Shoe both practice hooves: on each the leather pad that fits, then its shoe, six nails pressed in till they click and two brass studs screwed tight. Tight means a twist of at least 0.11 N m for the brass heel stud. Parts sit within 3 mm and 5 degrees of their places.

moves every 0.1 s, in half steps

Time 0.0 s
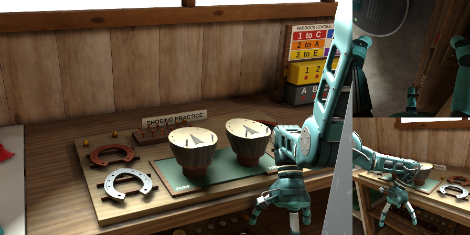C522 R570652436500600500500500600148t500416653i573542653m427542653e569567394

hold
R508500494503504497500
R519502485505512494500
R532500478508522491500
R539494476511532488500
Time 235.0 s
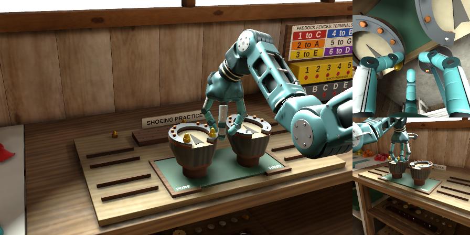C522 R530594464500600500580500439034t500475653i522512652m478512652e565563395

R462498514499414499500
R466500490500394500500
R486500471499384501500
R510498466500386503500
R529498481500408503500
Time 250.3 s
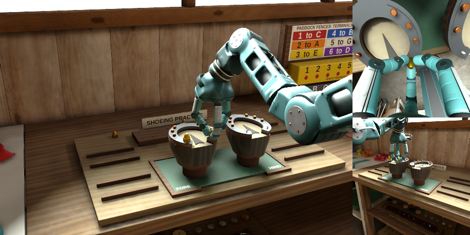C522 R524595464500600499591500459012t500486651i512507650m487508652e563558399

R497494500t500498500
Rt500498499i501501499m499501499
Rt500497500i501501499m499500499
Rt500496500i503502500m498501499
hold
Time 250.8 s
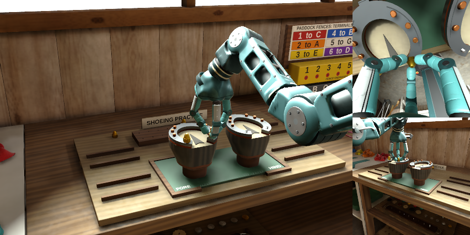C522 R524594464500600500590500457019t500482651i514508650m484509651e563558398

Rm498501500
Rt500498501i503502501m498501501
Rt500497501m498501501
Ri503502501
Ri502501501
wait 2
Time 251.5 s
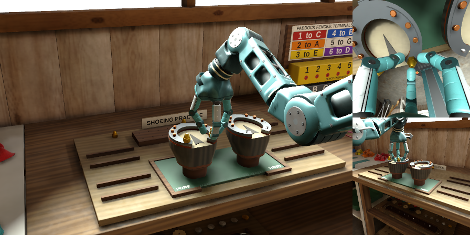C522 R524594464500600499590500457028t500478652i519511652m481511652e563558398

R500500500500464500500
R500500500500426500500
R501498501501406501500
R501500501500406500500
R501502501500408500500
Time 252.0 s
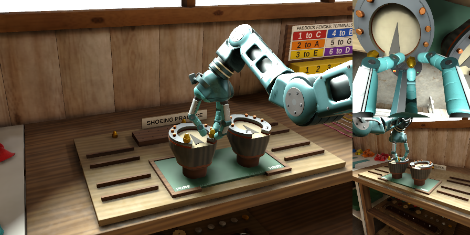C522 R524594464500600500600500505028t500477652i519511652m481511652e563549405

R499502501500412500500t500501500i499499500m501499500
R499502499499440501500t500507500i494496500m506496500
Rt500511500i490494500m509495500
R501502499500496500500t500502500i497498499m503498499
Rt500508495i488493493m513492492
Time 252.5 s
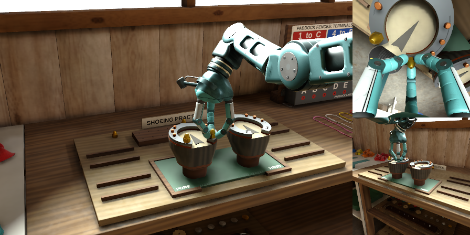C522 R524595464500600500585500553016t500484653i513508653m485508653e561537411

Rt500518489i478487484m524486482
R499498501500502500500i479488485m523487484
R499498501500516500500t500517490i479488485m523486484
R499496501500536500500t500519488i476486482m526485481
R500498500501564501500t500522487i474485480m529483478
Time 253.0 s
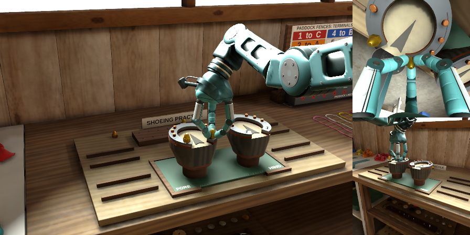C522 R524595464500600500590500544012t500485651i512507650m487507651e562541409

R499498501501588501500t500523486i472484478m530482476
R500498500500594500500
R499498499500584500500t500519489i478487484m526485482
R496496493500554500500t500507497i494496497m512493494
R493498493t500499500i506503503m502499499
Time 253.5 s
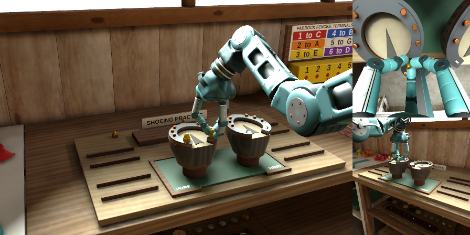C522 R525594464500600500598500478010t500485651i506503648m485509653e564555401

Ri506504503m501499499
R494502497t500498500i506503502m500500499
Rt500497500i504503501m499501499
Rt500497500i504502501m497502499
Ri504502501m498501500
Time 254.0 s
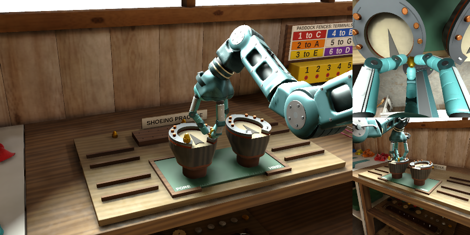C522 R524594464500600500597500476018t500482651i514508650m484509651e563556400

hold
Rt500498501i503502501m498501501
Rt500497501i503502501m498501501
Rt500497501m498501501
Ri502501501
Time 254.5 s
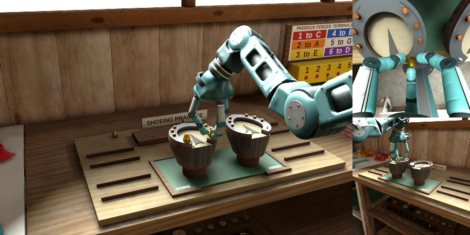C522 R524594464500600500597500477026t500479652i518510652m482511652e563556400

Rm499501500
Rt500499501
R499496499500502500500t500498500i502501500m498501500
R494480497500506500500t500498500
R487464496500512500500t500499500
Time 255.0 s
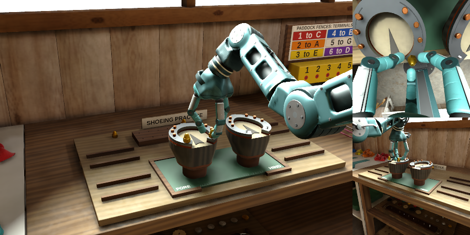C522 R523592463500600500597500474031t500476652i520512652m480512652e563556400

R476460494500524500500
R466470490500534500500
R461484489500538500500
R459492489500540500500
R460500490500540500500
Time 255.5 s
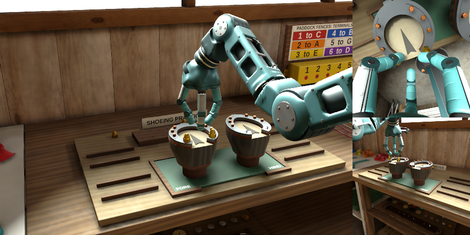C522 R516586461500600500586500449031t500476652i521512652m479512652e557555398

R463504490500536500500
R473506491500528500500
R479504494500520500500
R489502498500512500500
hold
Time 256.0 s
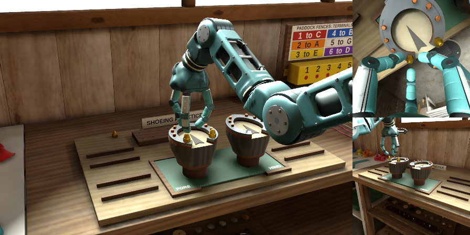C522 R509587459500600499572500430031t500476652i521512652m479512652e552556395

hold
hold
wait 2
B505500501
B514500502
B525500504
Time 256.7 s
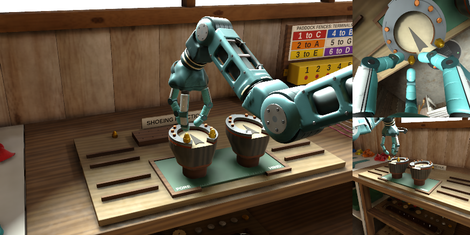C522 R507586461500600500572500431031t500476652i521512652m479512652e551556397

R497504506500500500500 B536500506
R496506507 B546500508
B554501509
B561501510
B566501510
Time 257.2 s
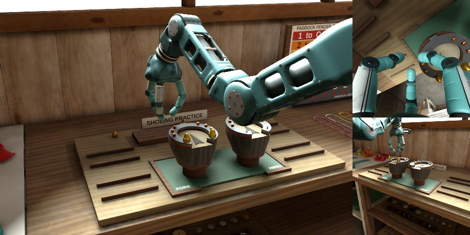C522 R490587482500600500574500433031t500476652i521512652m479512652e538556417

B570501510
B571501511
B571501510
B569501510
B565501510
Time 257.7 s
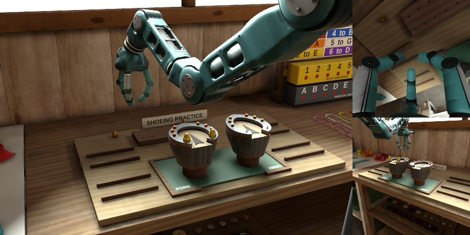C522 R466587509500600500577500436031t500476652i521512652m479512652e516556446

B560500509
B552500507
B544500507
B534500507
B524500504
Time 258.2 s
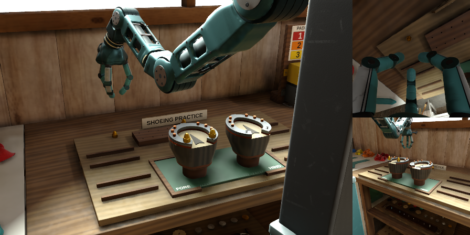C522 R450588527500600500578500438031t500476652i521512652m479512652e500556466

B512500502
hold
hold
hold
hold
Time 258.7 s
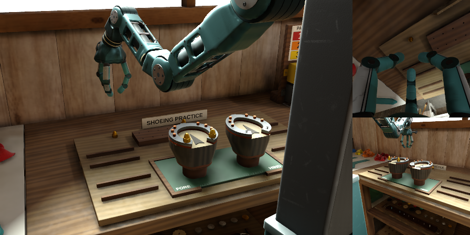C522 R449587527500600500578500438031t500476652i521512652m479512652e498556468

hold
hold
hold
hold
hold
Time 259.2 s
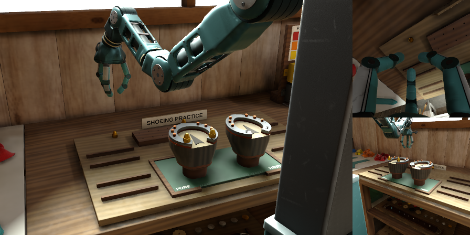C522 R449587527500600500578500438031t500476652i521512652m479512652e498556468

hold
R500522500
R500546500
R500572497
R500584497
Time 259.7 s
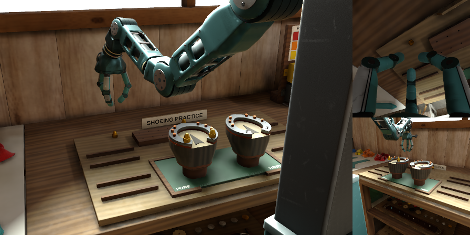C522 R449597527500600500578500438031t500476652i521512652m479512652e500559466

R500592497
R500588500
R500572500
R500548500
R500524500
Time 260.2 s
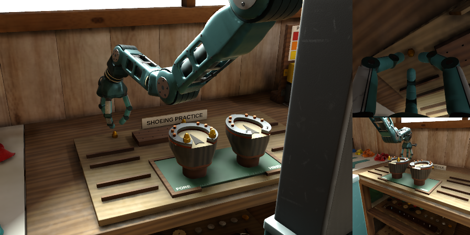C522 R449615527500600500578500438031t500476652i521512652m479512652e502562463

hold
hold
hold
R499504499500494500500
R499508499500488500500
R500510500500480500500
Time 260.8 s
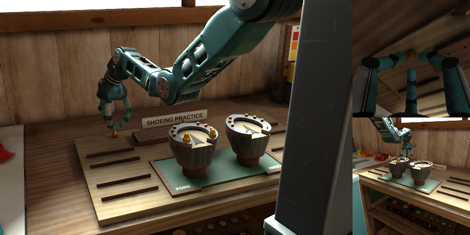C522 R449617527500600500581500441031t500476652i521512652m479512652e502563463

R500514500500478500500
R500524500500482500500
R499532499500488500500t500503500i498499500m502499500
R499534499500494500500t500508500i493496500m507496500
R500530500t500512500i490494500m510494500
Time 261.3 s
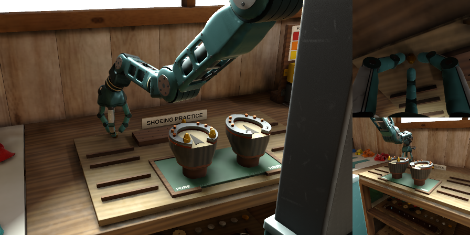C522 R448623527500600500588500453026t500480652i519511652m481511653e502562465

R500518500t500502499i497498499m503498499
Rt500509496i488493494m513493494
Rt500516491i479488486m521488486
Rt500522488i474485481m527485481
Rt500520489i475485482
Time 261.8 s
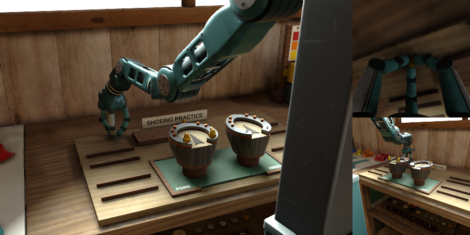C522 R449625527500600500588500452011t500487651i512507651m488507651e502562465

hold
R500496500
R503476500500496500500
R504456501500492500500
R510450504500480500500
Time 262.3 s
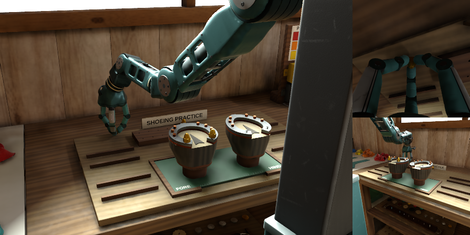C522 R449621527500600500589500455011t500487651i512507651m488507651e502562465

R516454507500470500500
R520458508500462500500
R520460508500460500500
R520462508500460500500
R520462508500462500500
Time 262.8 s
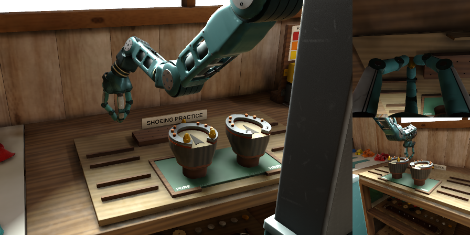C522 R453610529500600501599500485011t500487651i512507651m488507651e505559469

R520460508499462499500
R519460506499460499500
R519460506499460499500
R520462508499462501500
R520462508499462501500
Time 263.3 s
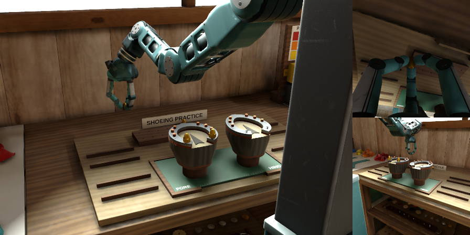C522 R458600530500600500598500519011t500487651i512507651m488507651e506552476

R520460508500460500500
R520460508499460499500
R519460506499462499500
R519462506499462499500
R519464506500464500500
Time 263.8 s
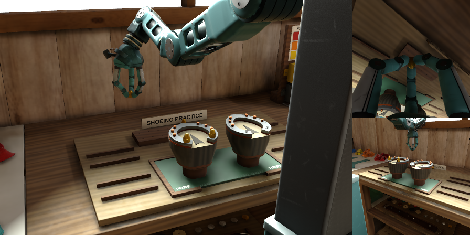C522 R463590532500600500586500552011t500487651i512507651m488507651e506542482

R514472505500472500500
R510482501500482500500
R504490501499490499500
hold
hold
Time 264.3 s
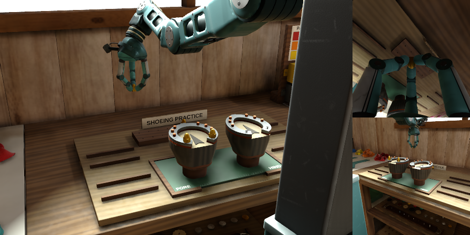C522 R466586533500600500576500565011t500487651i512507651m488507651e506536485

hold
hold
B495500497
B485500493
B473500487
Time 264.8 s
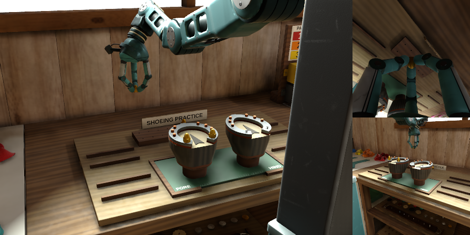C522 R467587533500600499577500564011t500487651i512507651m488507651e508536484

B463501482
B454501476
R507494496 B445501473
R503498497501500501500 B438502471
R501498499 B433502468
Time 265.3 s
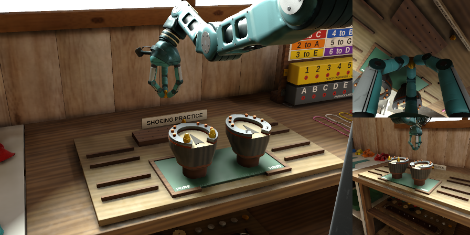C522 R496586516500600500583500556011t500487651i512507651m488507651e528536466

B430502467
B428502467
B429502465
B431502466
B435502469
